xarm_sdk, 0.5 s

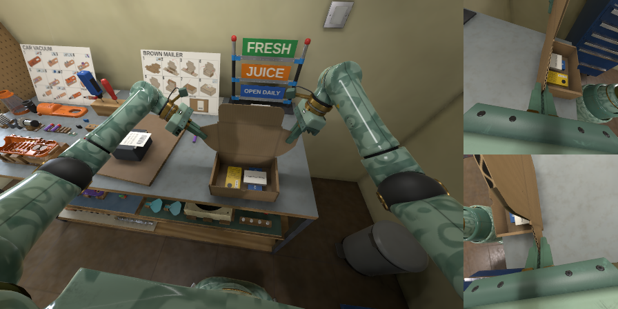R 572 -129 949, -8 33 -94, 99 9 -5, 2. L 563 170 936, -3 -77 -64, -100 -1 5, 2. Base. Head 8 50. Camera 156 11 1335, 64 9 -77, 14 -99 0
right.set_servo_cartesian([571.9, -128.9, 948.6, -176.7, -19.8, 94.3])
right.set_gripper_position(16)
left.set_servo_cartesian([562.8, 169.8, 936.3, 175.4, -50.2, -86.0])
left.set_gripper_position(16)
base.move(0.0, 0.0, 0.0)
head.move(8.0, 50.1)

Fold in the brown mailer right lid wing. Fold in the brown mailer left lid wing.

right.set_servo_cartesian([555.5, -126.6, 948.6, -178.3, -19.0, 72.5])
right.set_gripper_position(3)
left.set_servo_cartesian([540.6, 165.2, 935.3, 177.6, -49.2, -66.3])
left.set_gripper_position(0)
